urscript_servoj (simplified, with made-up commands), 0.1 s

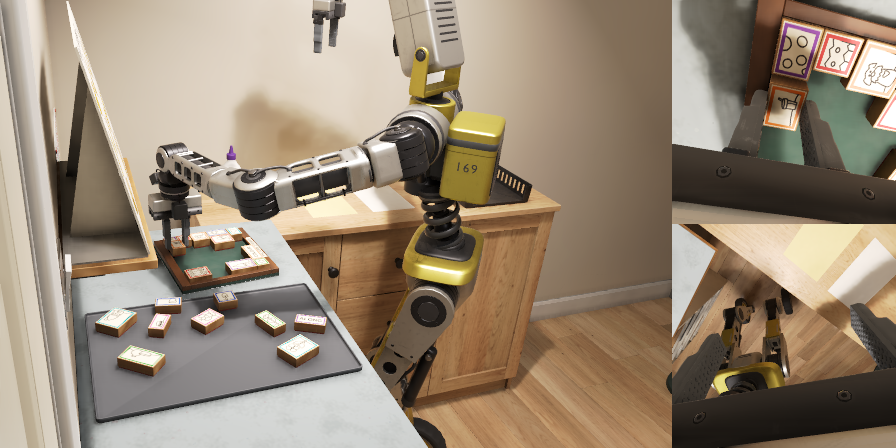R joints -24 140 54 84 -45 107 -144, 387 -253 451, 0 0 -100, 0 -100 0, 110. L joints 71 35 -73 67 -106 89 -13, 552 252 49, 0 0 -100, -68 -73 0, 30. Torso joints 453. Base. Camera -180 1444 756, 25 -87 -42, -95 -31 7
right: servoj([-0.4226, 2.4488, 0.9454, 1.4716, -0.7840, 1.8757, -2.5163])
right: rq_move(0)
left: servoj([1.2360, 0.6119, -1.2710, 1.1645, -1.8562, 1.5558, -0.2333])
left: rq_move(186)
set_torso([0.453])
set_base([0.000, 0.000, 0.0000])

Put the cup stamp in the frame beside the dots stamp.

left: servoj([1.2240, 0.6026, -1.2759, 1.1461, -1.8629, 1.5361, -0.2412])
left: rq_move(208)
set_base([0.000, 0.000, -0.0003])
